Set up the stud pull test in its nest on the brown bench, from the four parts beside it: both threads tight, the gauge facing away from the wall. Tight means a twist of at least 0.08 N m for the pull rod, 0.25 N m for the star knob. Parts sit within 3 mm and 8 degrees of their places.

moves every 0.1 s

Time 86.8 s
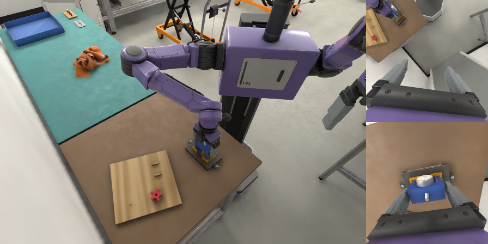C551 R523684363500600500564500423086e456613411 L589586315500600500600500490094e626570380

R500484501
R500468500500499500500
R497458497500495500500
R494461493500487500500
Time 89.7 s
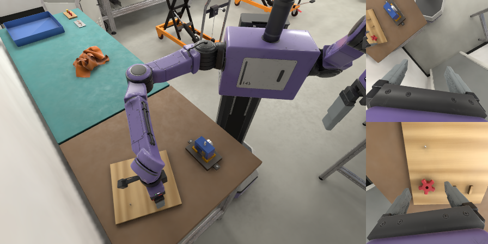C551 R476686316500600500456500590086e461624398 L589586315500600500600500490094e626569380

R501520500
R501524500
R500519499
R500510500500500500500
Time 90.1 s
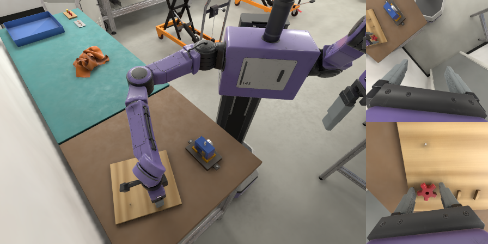C551 R476694316500600500456500590060e462626397 L589586315500600500600500490094e626569380

hold
hold
hold
hold
R500500499500500500460
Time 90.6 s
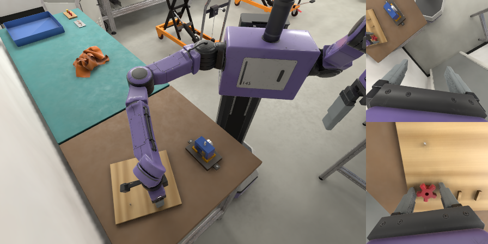C551 R476694316500600500456500590060e462626397 L589586315500600500600500490094e626569380

R500500500500500500460
R500500500500500500460
R500500500500500500490
R501498500500500500490
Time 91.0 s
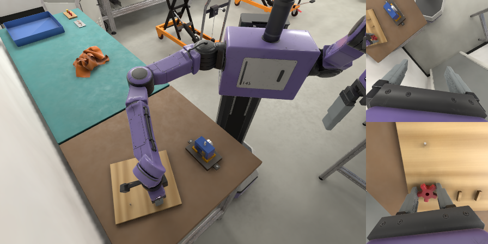C551 R476694316500600500456500590046e462626397 L589586315500600500600500490094e626569380

R503487503500496500490
R507474507500490500500e495495508
R518466518500475500500
R529467530500460500500
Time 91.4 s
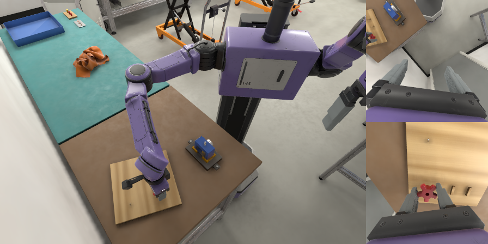C551 R480686319500600499441500581046e460624400 L589586314500600500600500490094e626570380

R538471539500447500500
R541476543501442500500
R543479544501439500500e490499519
R543481544502439500500e493501516
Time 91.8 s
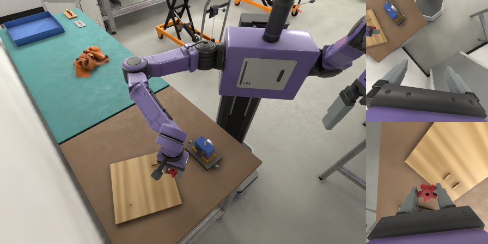C551 R494677334500600499403500524046e456622408 L589586315500600500600500490094e626570380

R543481544502439500500
R543481544502439500500
R543481544501439500500
R543482544501439500500
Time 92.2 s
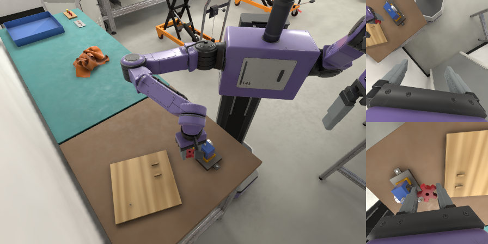C551 R509670349499600499412499452046e454622412 L589586315500600500600500490094e626570380

R540485541501443499500
R536489537501449499500e501501497
R529499529501459499500
R522507522501469500500
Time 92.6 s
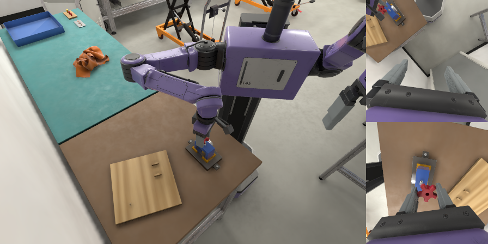C551 R521667361500600499454499411046e454621412 L589586315500600500600500490094e626569380

R512512512501482500500
R506511506
R501508502
R500504501
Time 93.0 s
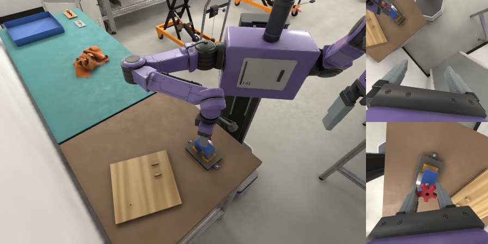C551 R523671364500600500464500407046e455623411 L589586315500600500600500490094e626569380

R500502500
hold
hold
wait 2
R500501500
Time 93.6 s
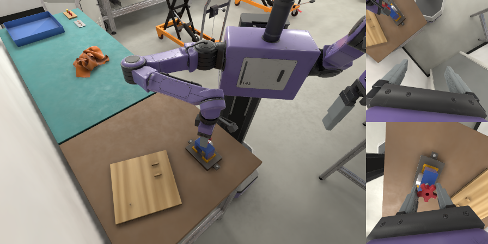C551 R523671364500600500464500407046e455623412 L589586315500600500600500490094e626569380

R501503500
R501505500
R501506500
R500506500
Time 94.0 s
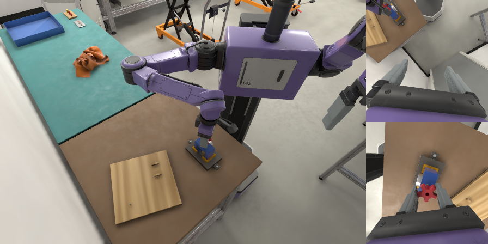C551 R523673363500600500464500407046e455623411 L589586315500600500600500490094e626569380

R500506500
R500505500
R500505500
R500505500
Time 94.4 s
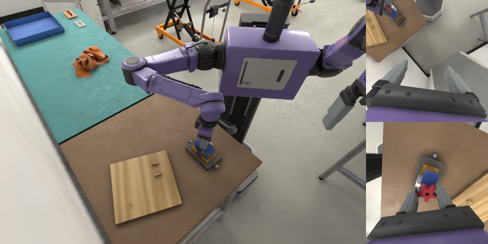C551 R523675363500600500464500407046e455624411 L589586315500600500600500490094e626569380

R500505500
hold
R500502500
hold
hold
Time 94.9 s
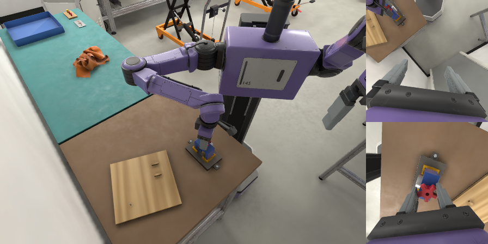C551 R523676364500600500464500407046e455624412 L589586315500600500600500490094e626569380

R500500500500524500500
R500501500500547500500
R500501500500566500500e500497500
R500501500500569500500
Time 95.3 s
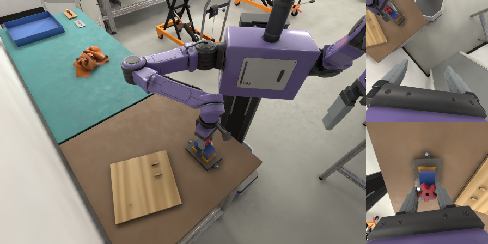C551 R523676363500600500428500431046e455623412 L589586315500600500600500490094e626569380

R500501500500570500500
R500501500500569500500
R500501500500569500500e500496499
R500501500500569500500
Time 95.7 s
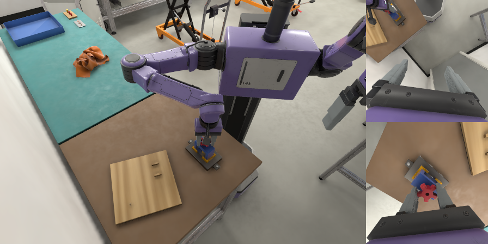C551 R523676363500600500400500509046e455621412 L589586315500600500600500490094e626570380

R500501500500570500500
R500501500500570500500
R500501500500570500500e500497500
R500501500500569500500
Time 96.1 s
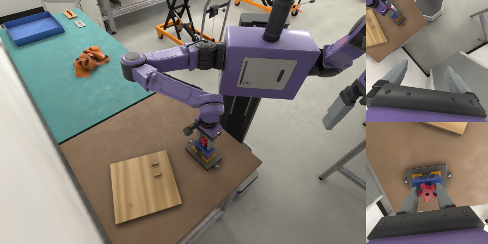C551 R523676363500600500441500581046e455619412 L589586315500600500600500490094e626569380

R500501500500569500500
R500501500500569500500
R500501500500570500500
R500501500500570500500e501495500
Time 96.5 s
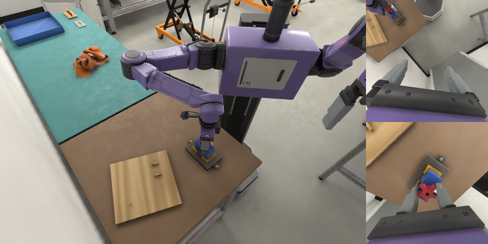C551 R523676363500600500521500598046e455617412 L589586315500600500600500490094e626569380

R500501500500570500500
R500501500500569500500
R500501500500569500500e500497500
R500501500500569500500
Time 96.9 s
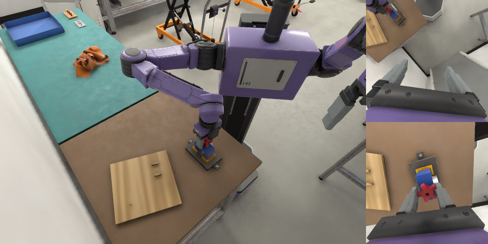C551 R523676364500600500587500549046e455615412 L589586315500600500600500490094e626570380

R500501499500570500500
R500501499500570500500
R500501499500570500500
R500501499500570500500e501495500
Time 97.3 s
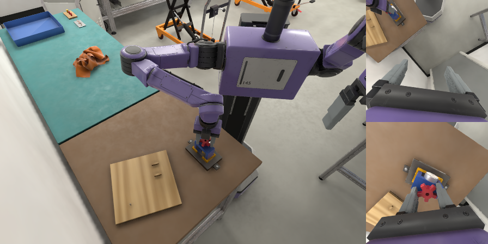C551 R523677364500600500594500466046e455613412 L589586315500600500600500490094e626569380

R500501499500570500500
R500501499500566500500
R500501500499546500500
hold
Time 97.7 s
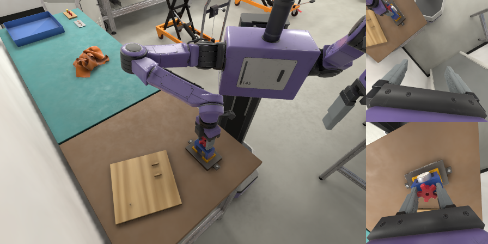C551 R523677364500600500543500410046e455611412 L589586315500600500600500490094e626569380

R500500500500506500500
hold
R499500499500500500500
R499501499500500500514
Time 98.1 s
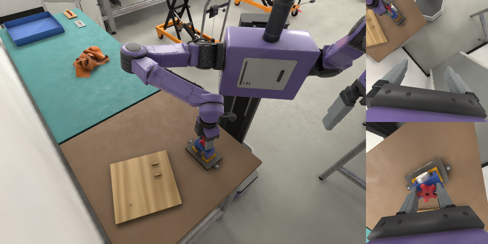C551 R523677364500600500538500408046e455611412 L589586315500600500600500490094e626569380

R500501500500500500509
R500500500
hold
R500499500500496500500
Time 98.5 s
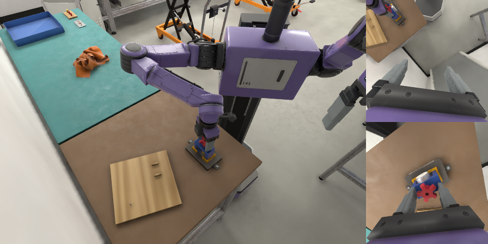C551 R523677364500600500538500407055e455611412 L589586315500600500600500490094e626569380

R500500500500476500500e499506500
R500500500500452500500
R500501500500435500500
R500500500500430500500
